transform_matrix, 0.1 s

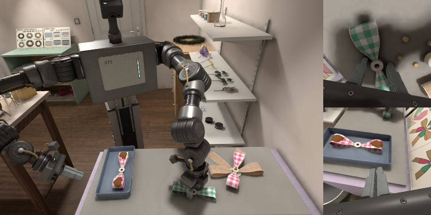R 463 -285 108, 25 72 -64, 96 -11 25, 3. L 653 100 32, 0 0 -100, -41 91 0, 41. Base. Camera 1022 -162 688, -79 31 -53, 39 92 -4
right matrix: -0.111 0.962 0.250 0.463 0.681 -0.110 0.724 -0.285 0.724 0.251 -0.642 0.108; gripper: 0.003
left matrix: -0.910 -0.414 0.002 0.653 -0.414 0.910 0.000 0.100 -0.002 -0.001 -1.000 0.032; gripper: 0.041
base: 0.000 0.000 0.000

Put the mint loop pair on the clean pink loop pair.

right matrix: -0.111 0.962 0.250 0.463 0.681 -0.109 0.724 -0.285 0.724 0.251 -0.643 0.108; gripper: 0.007
left matrix: -0.910 -0.414 0.003 0.653 -0.414 0.910 0.000 0.100 -0.002 -0.001 -1.000 0.032; gripper: 0.019
